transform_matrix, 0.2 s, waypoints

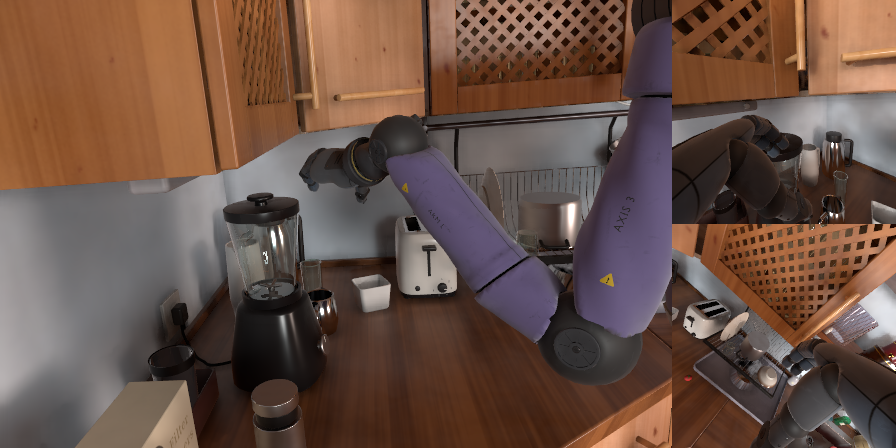R 414 12 571, 0 0 -100, 100 0 0, 83, tips 17 -11 104, 26 92 107, 7 92 107. L 337 603 370, 72 5 -69, -27 -90 -34, 63, tips 17 -1 106, 26 -80 107, 7 -80 107. Camera -419 544 512, 96 9 -26, 7 -99 -8
right matrix: 0.000 1.000 -0.002 0.414 1.000 0.000 -0.002 0.012 -0.002 -0.002 -1.000 0.571; gripper: 0.083; thumb: 0.017 -0.011 0.104; index: 0.026 0.092 0.107; middle: 0.007 0.092 0.107
left matrix: 0.642 -0.266 0.719 0.337 -0.426 -0.903 0.046 0.603 0.637 -0.336 -0.693 0.370; gripper: 0.063; thumb: 0.017 -0.001 0.106; index: 0.026 -0.080 0.107; middle: 0.007 -0.080 0.107

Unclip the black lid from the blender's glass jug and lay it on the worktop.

right matrix: 0.000 1.000 -0.001 0.414 1.000 0.000 -0.001 0.013 -0.001 -0.001 -1.000 0.571
left matrix: 0.638 -0.120 0.760 0.338 -0.314 -0.942 0.115 0.624 0.703 -0.313 -0.639 0.358
